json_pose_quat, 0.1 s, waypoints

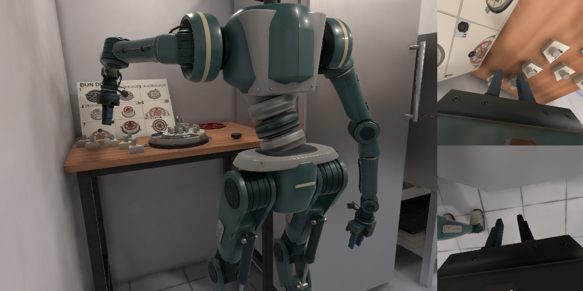R 77 -428 442, 24 2 -97, 7 -100 0, 30. L 581 467 974, -8 19 -98, -91 -42 0, 30. Base. Camera -743 468 1131, 91 -35 -22, -36 -93 -4
{"right": {"position": [0.077, -0.428, 0.442], "rotation": [0.006, -0.992, -0.034, -0.123], "gripper": 0.030}, "left": {"position": [0.581, 0.467, 0.974], "rotation": [0.059, -0.837, 0.537, 0.088], "gripper": 0.030}, "base": [0.000, 0.000, 0.000]}

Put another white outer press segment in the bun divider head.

{"right": {"position": [0.077, -0.427, 0.442], "rotation": [0.007, -0.992, -0.036, -0.124]}, "left": {"position": [0.589, 0.556, 0.966], "rotation": [0.131, -0.672, 0.719, 0.121]}}
